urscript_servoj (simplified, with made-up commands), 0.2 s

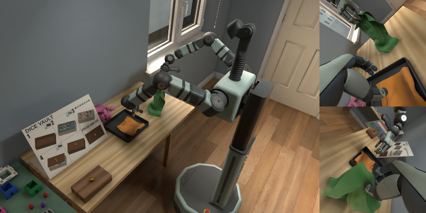R joints 124 3 22 83 -26 -33 -62, 525 22 199, -2 8 -100, 6 99 8, 0, tips 13 35 103, 18 48 105, 3 47 104, -10 44 102. L joints 125 28 -15 84 -48 -34 -72, 518 292 144, 3 -8 -100, -34 94 -8, 41, tips 13 -13 104, 20 -66 105, 5 -66 105, -8 -34 55. Torso joints 735. Base. Camera -263 1276 1194, 41 -67 -62, -82 -57 8
right: servoj([2.1722, 0.0604, 0.3775, 1.4419, -0.4485, -0.5710, -1.0748])
right: rq_move(255)
right: set_thumb([0.013, 0.035, 0.103])
right: set_index([0.018, 0.048, 0.105])
right: set_middle([0.003, 0.047, 0.104])
right: set_ring([-0.010, 0.044, 0.102])
left: servoj([2.1801, 0.4907, -0.2563, 1.4662, -0.8353, -0.5963, -1.2651])
left: rq_move(127)
left: set_thumb([0.013, -0.013, 0.104])
left: set_index([0.020, -0.066, 0.105])
left: set_middle([0.005, -0.066, 0.105])
left: set_ring([-0.008, -0.034, 0.055])
set_torso([0.735])
set_base([0.000, 0.000, 0.0000])

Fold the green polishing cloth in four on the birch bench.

right: servoj([2.1545, 0.0848, 0.3537, 1.4652, -0.4688, -0.5427, -1.1152])
right: set_thumb([0.014, 0.046, 0.098])
right: set_index([0.018, 0.040, 0.102])
right: set_middle([0.003, 0.043, 0.103])
left: rq_move(126)
left: set_thumb([0.013, -0.012, 0.104])
left: set_index([0.020, -0.065, 0.105])
left: set_ring([-0.008, -0.033, 0.055])
